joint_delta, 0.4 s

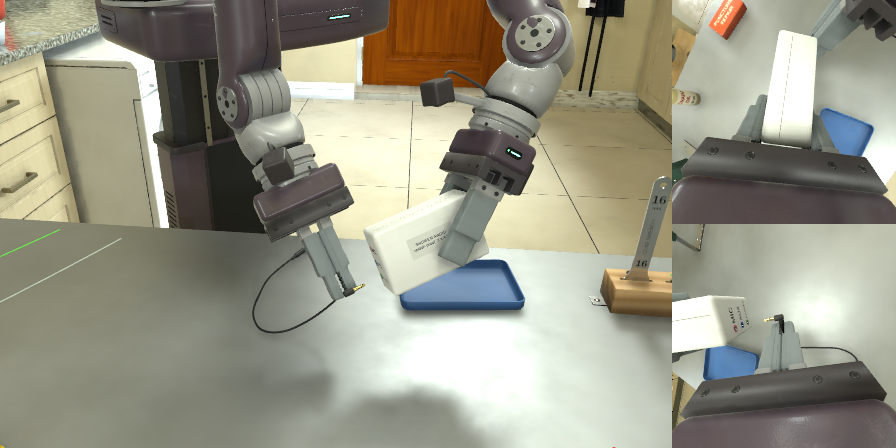R joints 3 32 63 82 -9 -35 -151, 488 -190 933, 61 6 -79, -29 -91 -29, 5. L joints -19 58 35 41 -131 -43 -137, 550 -102 980, 3 -56 -83, -87 39 -30, 44. Torso joints 868. Camera 909 -522 1284, -70 54 -46, 61 79 0

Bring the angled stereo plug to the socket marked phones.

R479492499502542507486495 L500499501500501499499490
